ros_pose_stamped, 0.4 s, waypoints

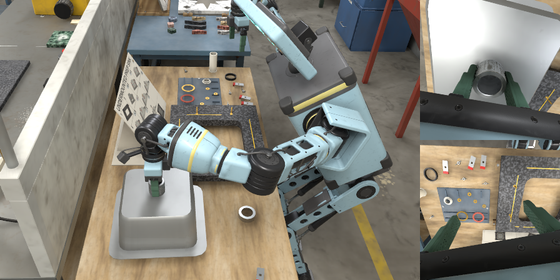R 320 -321 336, 0 -1 -100, -26 97 -1, 110. L 612 370 204, 0 0 -100, 2 -100 0, 46. Base. Camera 510 1216 1076, -5 -77 -63, -100 4 3
right_pose: {position: {x: 0.3199, y: -0.3214, z: 0.3357}, orientation: {x: -0.131, y: 0.991, z: -0.004, w: 0.002}}
right_gripper: {position: 0.1100}
left_pose: {position: {x: 0.6115, y: 0.3701, z: 0.2040}, orientation: {x: -1.000, y: -0.008, z: 0.001, w: 0.002}}
left_gripper: {position: 0.0455}
base: {forward: 0.0000, left: 0.0000, turn_left: 0.000}

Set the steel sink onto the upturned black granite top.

right_pose: {position: {x: 0.3195, y: -0.3212, z: 0.3361}, orientation: {x: -0.131, y: 0.991, z: -0.004, w: 0.002}}
left_pose: {position: {x: 0.5601, y: 0.2656, z: 0.3114}, orientation: {x: -1.000, y: -0.001, z: -0.004, w: 0.001}}
left_gripper: {position: 0.0357}
base: {forward: -0.0002, left: -0.0001, turn_left: 0.000}
